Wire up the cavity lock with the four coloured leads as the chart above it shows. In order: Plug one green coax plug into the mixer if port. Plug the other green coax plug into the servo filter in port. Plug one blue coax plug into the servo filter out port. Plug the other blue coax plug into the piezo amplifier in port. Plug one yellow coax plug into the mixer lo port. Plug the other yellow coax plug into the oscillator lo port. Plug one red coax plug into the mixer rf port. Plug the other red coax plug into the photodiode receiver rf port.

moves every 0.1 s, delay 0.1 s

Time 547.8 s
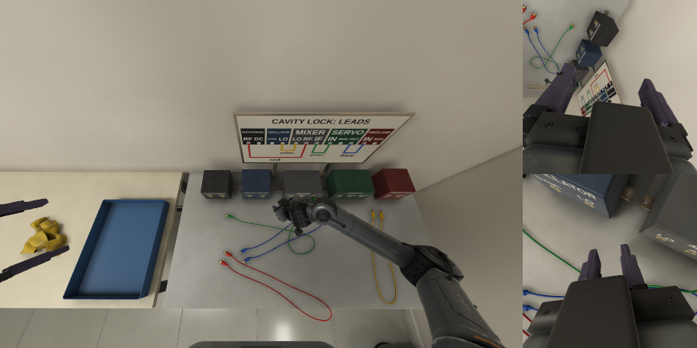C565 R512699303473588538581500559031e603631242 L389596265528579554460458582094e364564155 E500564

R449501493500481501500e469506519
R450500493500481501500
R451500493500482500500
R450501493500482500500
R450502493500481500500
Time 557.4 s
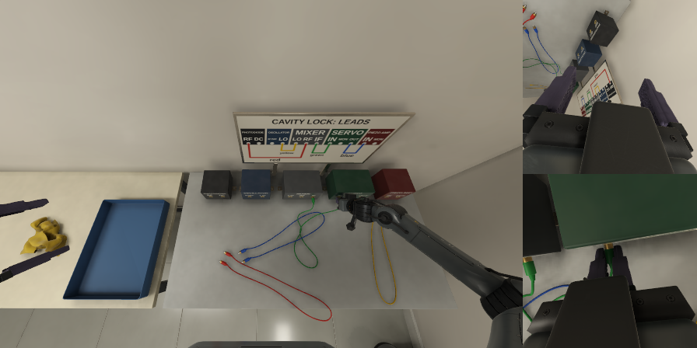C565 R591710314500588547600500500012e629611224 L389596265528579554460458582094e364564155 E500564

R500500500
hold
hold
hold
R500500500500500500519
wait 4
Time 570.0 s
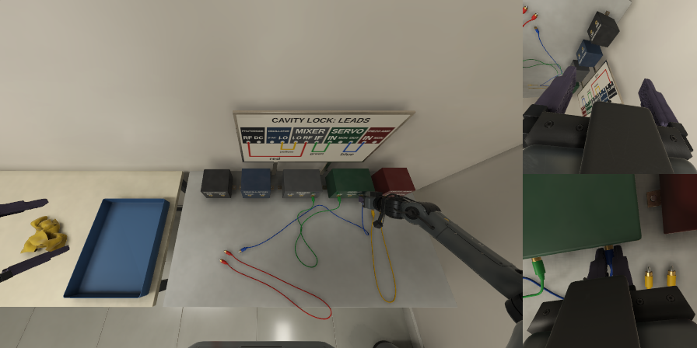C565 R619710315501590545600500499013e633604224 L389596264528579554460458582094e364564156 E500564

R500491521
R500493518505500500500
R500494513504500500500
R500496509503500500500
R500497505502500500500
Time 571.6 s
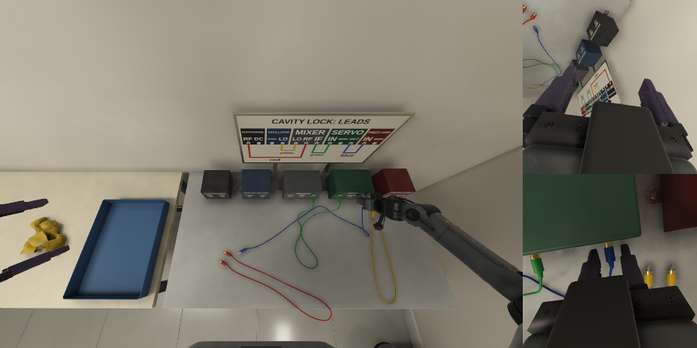C565 R620710313500590544600500500031e633604222 L389596265528579554460458582094e364564155 E500564

R499494497
R498485493500499500500
R491479488500495500500
R477476482500489500500
R464481480500484500500
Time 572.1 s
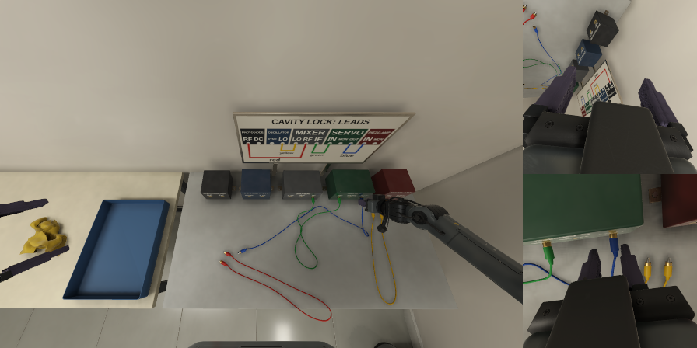C565 R616703309498590544600499506031e636599220 L389596265528579554460458582094e364564155 E500564

R457491482500482500500
R454498484500481501500
R453500485500481501500
R453501484500482500500
R453501484500482500500
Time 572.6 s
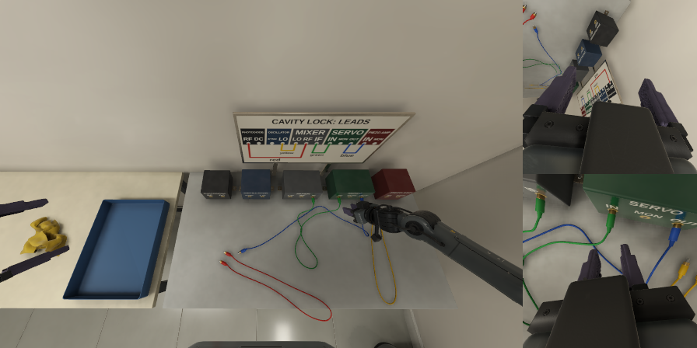C565 R592699300483590541592500539031e638595217 L389596265528579554460458582094e364564155 E500564

R454501484500481501500
R454500485500481501500
R453501484500482500500e494511509
R453501484500482500500
R454500485500481501500
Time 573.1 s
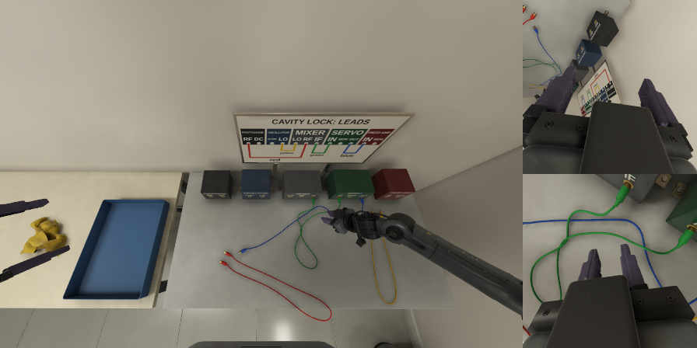C565 R566700290470590532572500569031e635601220 L389596265528579554460458582094e364564155 E500564

R455501483500481501500
R454501483500482500500
R454501484500482500500
R454500484500482500500
R455501483500481500500
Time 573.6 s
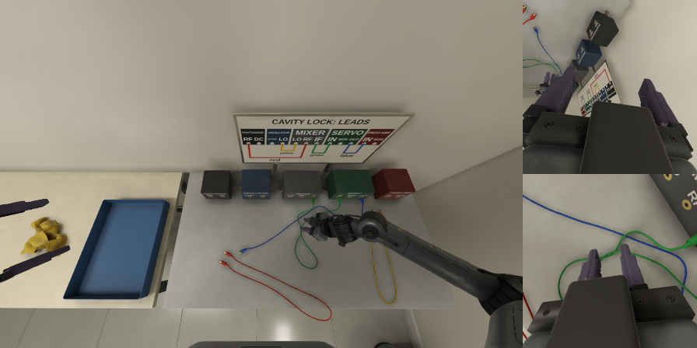C565 R540700282460589520543500590031e628611227 L389596265528579554460458582094e365564155 E500564

R455500483500481501500
R455500483500482500500
R455501483500482500500e473518525
R455501484499482500500
R456500484499482500500
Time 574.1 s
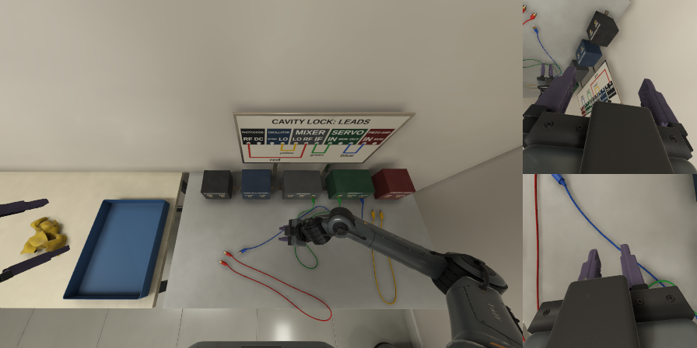C565 R515700272455589504509500600031e615622238 L389596265528579554460458582094e364564155 E500564

R455500483500481501500
R456502483500481500500
R456503483500482500500
R457506484500483500500
R461513484499483500500
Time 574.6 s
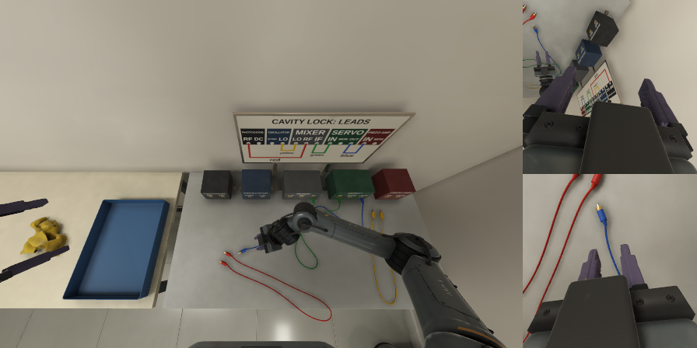C565 R490701263456589488474500596031e594631251 L389596265528579554460458582094e364564155 E500564

R469517488500486500500
R480518492500492500500
R491514495500496500500
R497506498
R500501500
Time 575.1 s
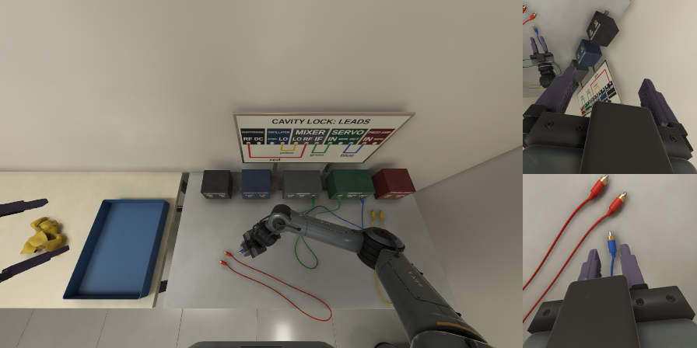C565 R478709258459589480456500590031e578635255 L389596265528579554460458582094e364564155 E500564

hold
hold
R497507500499501501500
R494515499
R493517498500501500500
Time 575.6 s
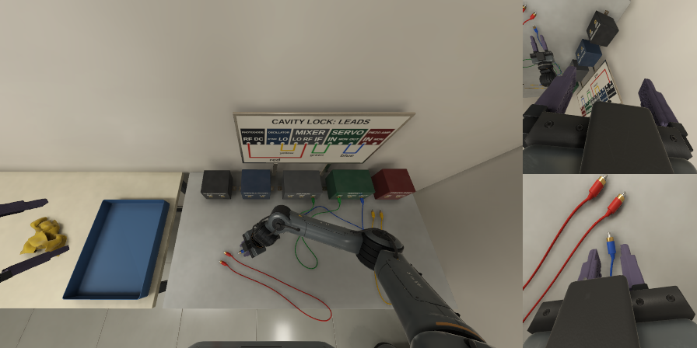C565 R477712258458588480457500590031e577635255 L389596265528579554460458582094e364564155 E500564

R494515499
R496513499
R498511499
R499507499
hold
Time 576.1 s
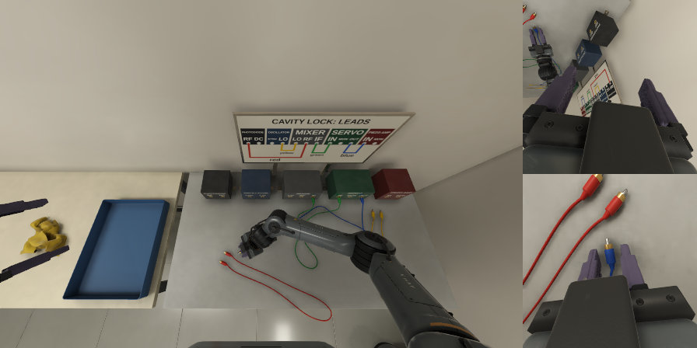C565 R475719257458589480458500591031e574638253 L389596265528579554460458582094e364564155 E500564

hold
R500501500500500500469
hold
hold
hold
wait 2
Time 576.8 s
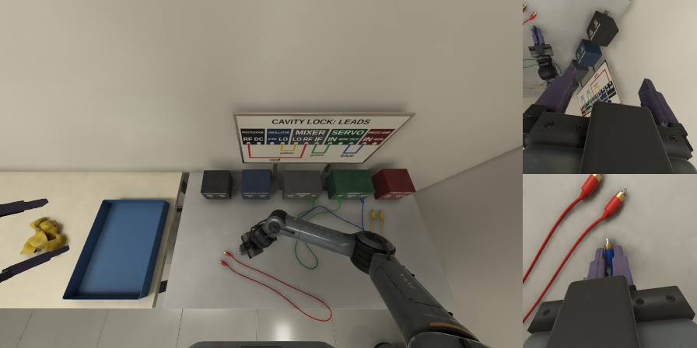C564 R474719257458589480458500591012e573638253 L389596265528579554460458582094e364564155 E500564

R501495499500501500500
R503485500500502500500
R511474503500505500500
R523466507500510500500
R536470510500514500500e543487493
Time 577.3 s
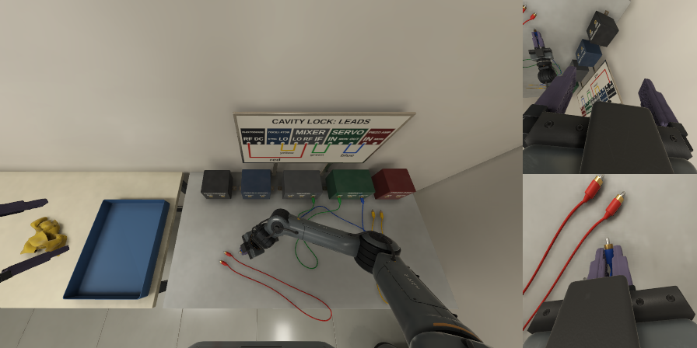C565 R477713257457589482462500592012e578637253 L389596265528579554460458582094e365564155 E500564

R545483512499516500500e549486486
R550493513499517500500e550486479
R552498512500517500500e549485475
R552499512500517500500
R552499513500517500500
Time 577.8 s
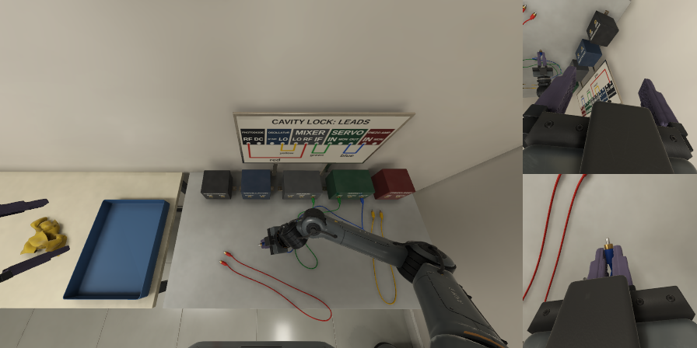C565 R501704264454589495491500600012e603629244 L389596265528579554460458582094e364564155 E500564

R552499514500517500500
R553500513500517500500
R552500513500517500500
R552500513500517500500
R552499513500517500500
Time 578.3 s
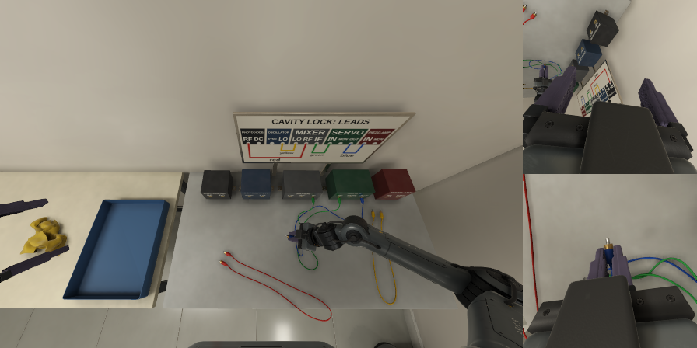C565 R530703271455589510524501597012e624617229 L389596265528579554460458582094e364564155 E500564

R553499513500516500500
R553499513500516500500
R553499513501517500500
R553499513501517500500
R554499513500517500500
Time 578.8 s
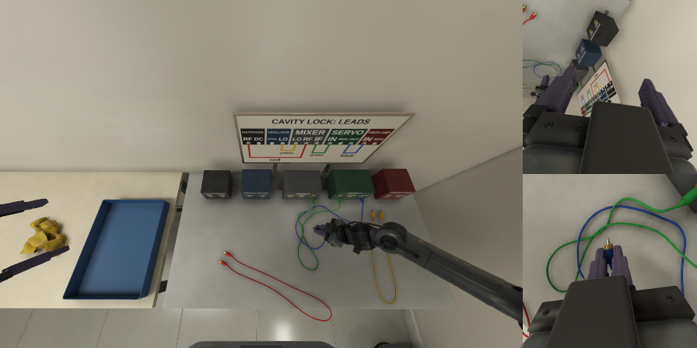C565 R560703278460589524554501584012e635601218 L389596265528579554460458582094e364564155 E500564

R554499513500517500500
R554499513500517499500
R553499512500517499500
R553499512500517500500
R554500512500517500500
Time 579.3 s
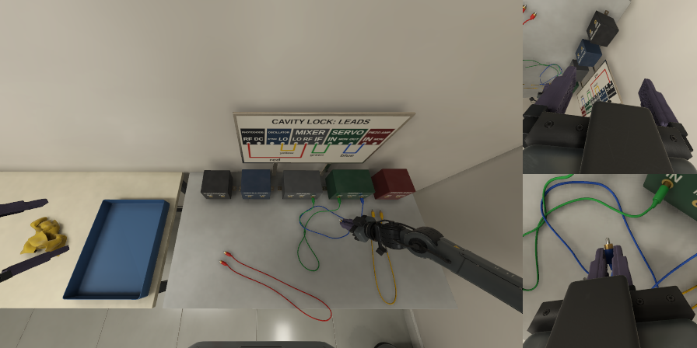C565 R590702285471589536578500563012e640590212 L389596265528579554460458582094e364564155 E500564

R554499512500517500500
R554499512500517499500
R554499512500517499500
R554499512500517500500
R554499512500517500500
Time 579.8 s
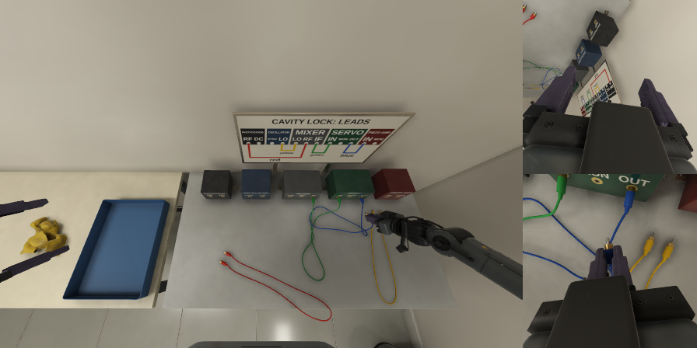C565 R620702292484589543594500534012e641585211 L389596265528579554460458582094e364564155 E500564

R553501513500517500500
R551505516500517499500e497512509
R540511519500514499500
R525516521500509500500
R512518518500505500500
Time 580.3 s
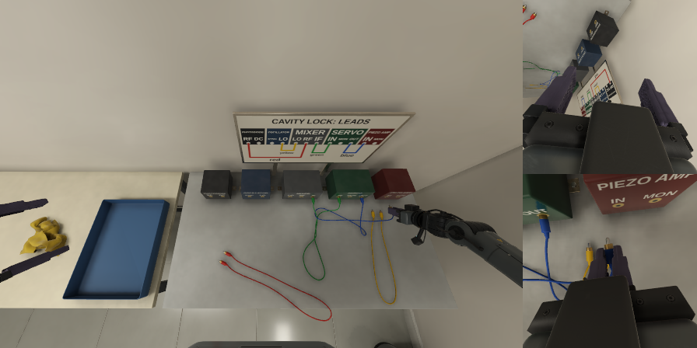C565 R648704301498589546600501504012e639590214 L389596265528579554460458582094e364564155 E500564

R504515515
R501510510
hold
R500501500
hold
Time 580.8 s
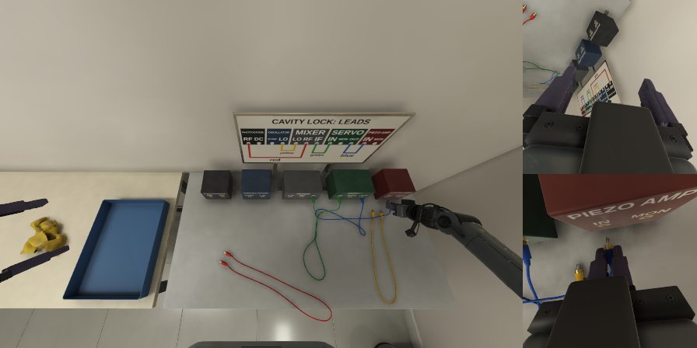C565 R651710307500589546600501499012e635599220 L389596265528579554460458582094e364564155 E500564

hold
R499499504
R499498507
R500497509
R500498508
